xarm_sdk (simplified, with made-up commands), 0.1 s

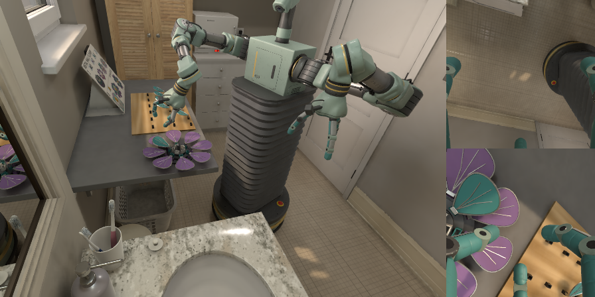R 595 -96 133, 34 -32 -88, -25 -94 24, 57, tips 0 -37 147, 31 18 147, -32 18 147. L 373 477 275, 0 0 -100, 40 -91 0, 142, tips 0 82 147, 71 -41 147, -71 -41 147. Base. Camera 1003 750 645, -55 -60 -58, -78 62 9
right.set_servo_cartesian([595.3, -95.6, 132.8, 164.7, -23.7, -8.6])
right.set_gripper_position(341)
right.move_thumb(0.0, -36.6, 146.7)
right.move_index(31.3, 18.1, 146.9)
right.move_middle(-31.9, 18.0, 146.7)
left.set_servo_cartesian([372.5, 477.4, 275.3, 179.9, 0.0, 23.8])
left.set_gripper_position(850)
left.move_thumb(0.0, 82.0, 146.6)
left.move_index(71.1, -41.1, 146.5)
left.move_middle(-71.1, -41.0, 146.5)
base.move(0.0, 0.0, 0.0)

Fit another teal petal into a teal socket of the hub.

right.set_servo_cartesian([556.4, -172.6, 133.3, 165.4, -22.4, -3.9])
right.set_gripper_position(344)
right.move_thumb(0.0, -36.8, 146.7)
right.move_index(30.9, 17.9, 146.8)
right.move_middle(-32.3, 18.1, 146.7)
left.set_servo_cartesian([372.7, 477.0, 275.6, 180.0, 0.0, 23.8])
base.move(-0.2, -0.2, 0.0)
